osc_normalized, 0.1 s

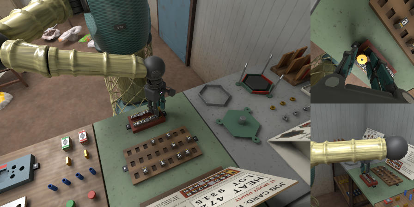R 596 92 919, 0 0 -100, 64 -77 0, 36. Base. Camera 1083 15 1529, -64 9 -76, 22 97 -6

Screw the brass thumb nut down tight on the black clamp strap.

[0.000, 0.000, 0.000, 0.000, 0.000, 0.256, 0.35, 0.000, 0.000, 0.000]
